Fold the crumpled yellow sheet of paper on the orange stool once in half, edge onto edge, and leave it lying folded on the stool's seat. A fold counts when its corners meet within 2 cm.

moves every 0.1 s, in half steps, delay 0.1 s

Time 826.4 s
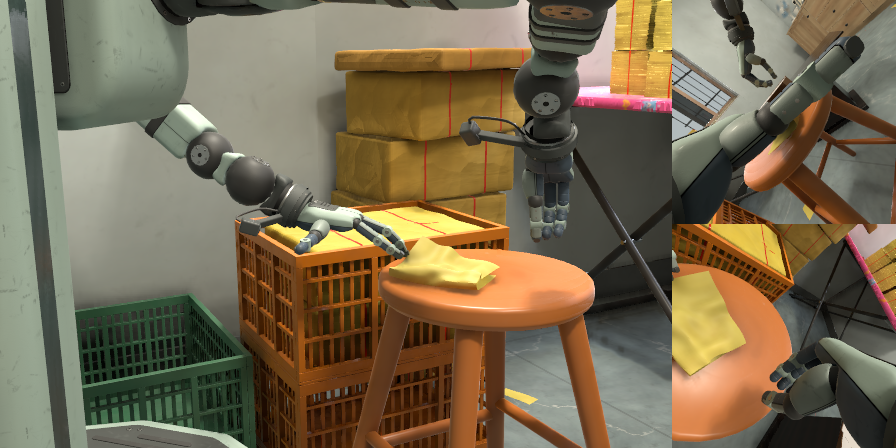C512 R557551480497600492537509592011t512522604i517546605m503546605r489546602e539478397 L501569502539592491410540519081t603496529i519399599m503395602r489399598e407494531

L466486542
L476494529
hold
hold
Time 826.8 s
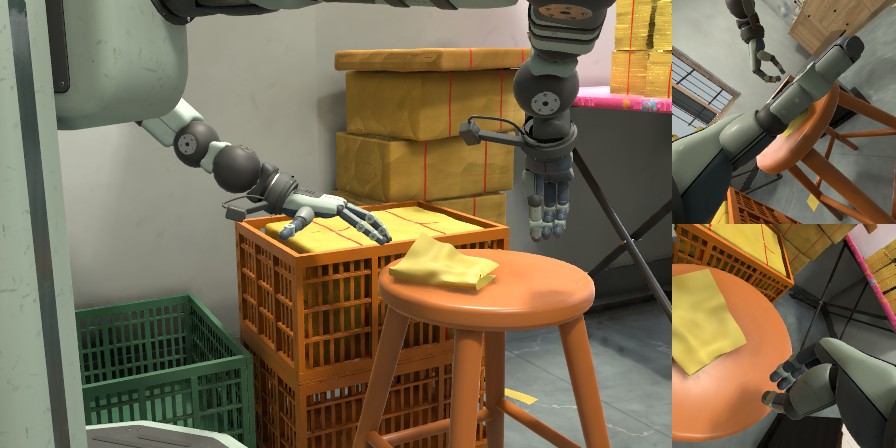C512 R557551480497600492537509592011t512522604i517546605m503546605r489546602e539478397 L496566509539592491411540519081t603496529i519399599m503395602r489399598e402490535

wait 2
Rt500492500
Rt500479500
Rt502477501
Rt501482500
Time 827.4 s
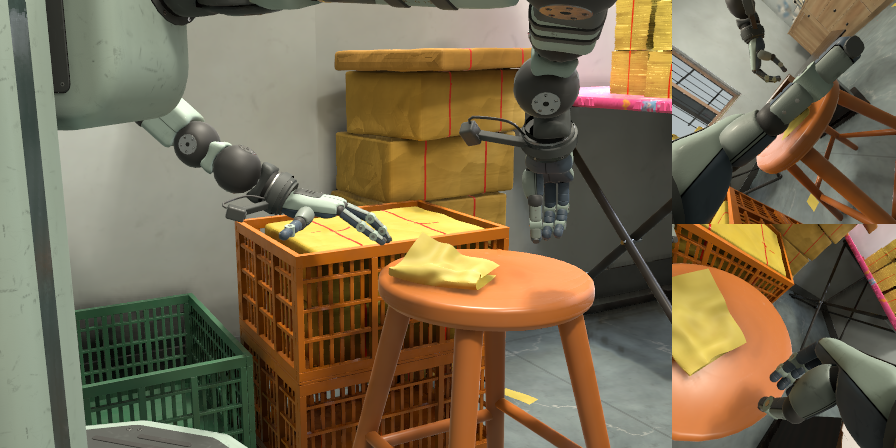C512 R557551480497600492537509592023t512510605i517546605m503546605r489546602e539478397 L496566509539592491411540519081t603496529i519399599m503395602r489399598e402490535

Rt500485499
Rt499489498
hold
Rt500497499
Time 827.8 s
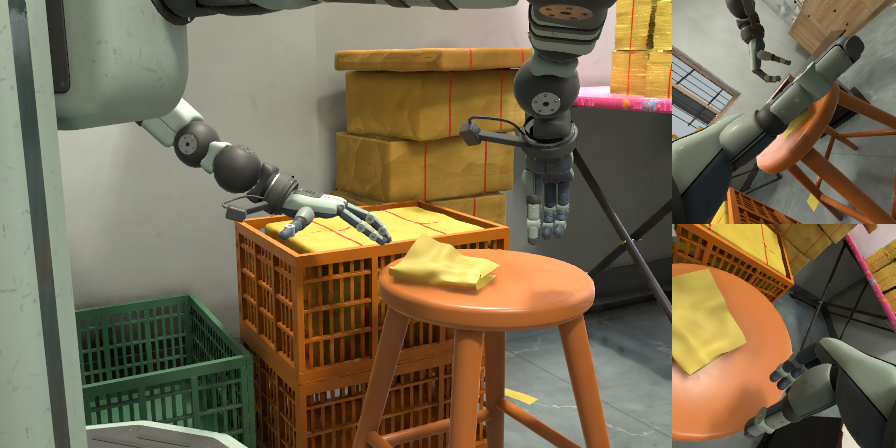C512 R557551480497600492537509592042t512491604i517546605m503546605r489546602e539478397 L496566509539592491411540519081t603496529i519399599m503395602r489399598e402490535

hold
hold
R465494507500508503500 L515482506504500498500e506496499
R431492514501514506500 L533468512510500497500
R414492519501514506500 L547472507512500497500
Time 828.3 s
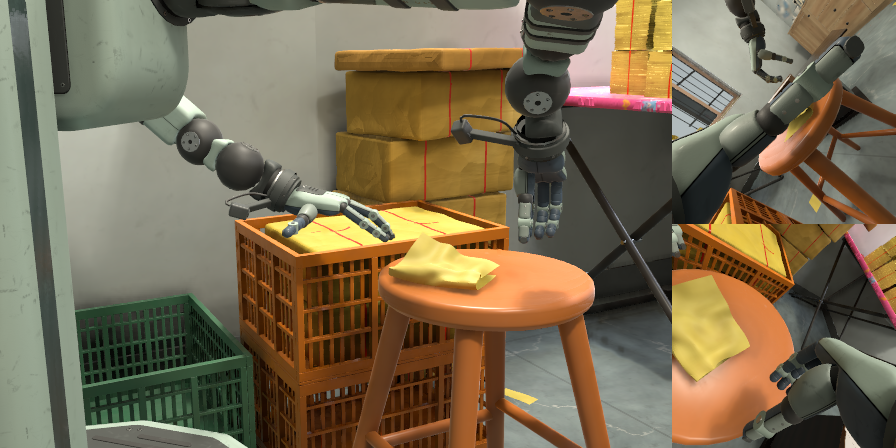C512 R552551481495600492540509591044t513489603i517546605m503546605r489546602e539479397 L499564510540591493411541520081t603496529i519399599m503395602r489399598e402490535

R417496521499510504500 L551488495512500497500
R421500524500506503500 L547506490511500498500
R422502525 L539516491510500497500
R428508527 L521528495
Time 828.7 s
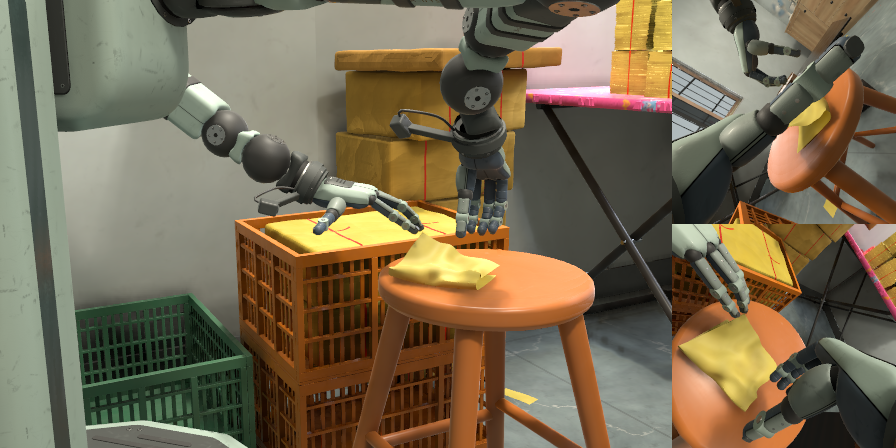C512 R535550486492599493546510588044t513489603i517546605m503546605r489546602e542478403 L509563510541591501412540524081t603496529i519399599m503395602r489399598e410489531

R438518527 L506534502503500500500
R456530520 L500536507
R474536508 L498534506
R489538502500502500500 L496528505
